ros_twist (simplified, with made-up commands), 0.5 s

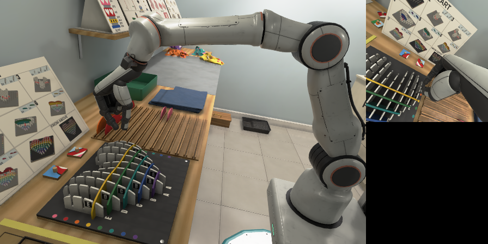R 717 78 946, -21 1 -98, 98 -3 -21, 0, tips 21 51 177, 23 82 178, 9 62 106, -14 57 93, -30 55 84. Base. Camera 407 641 1302, 17 -87 -46, -96 -25 12

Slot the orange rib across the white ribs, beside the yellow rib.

twist: {linear: {x: 0.115, y: -0.193, z: -0.001}, angular: {x: 0.00, y: -0.17, z: 0.01}}
gripper: {position: 0.000}
thumb: {thumb_x: 0.000, thumb_y: 0.000, thumb_z: 0.000}
index: {index_x: 0.000, index_y: 0.000, index_z: 0.000}
middle: {middle_x: 0.000, middle_y: 0.000, middle_z: 0.000}
ring: {ring_x: 0.000, ring_y: 0.000, ring_z: 0.000}
little: {little_x: 0.000, little_y: 0.000, little_z: 0.000}
cmd_vel: {linear: {x: 0.000, y: 0.000}, angular: {z: 0.000}}
